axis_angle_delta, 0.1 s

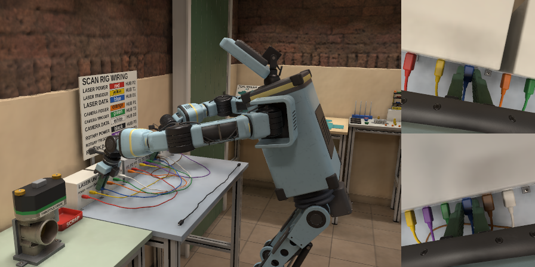R 699 -55 880, 42 0 -91, 0 -100 0, 16. L 701 398 880, 42 0 -91, 0 -100 0, 16. Base. Camera -215 1633 1454, 35 -91 -23, -93 -36 1

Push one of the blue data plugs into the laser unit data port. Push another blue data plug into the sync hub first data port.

right position: -0.2 -0.1 -0.1; gripper: 2.6
left position: -0.1 0.0 -0.1; gripper: 3.1
base: 0.0 0.0 0.0
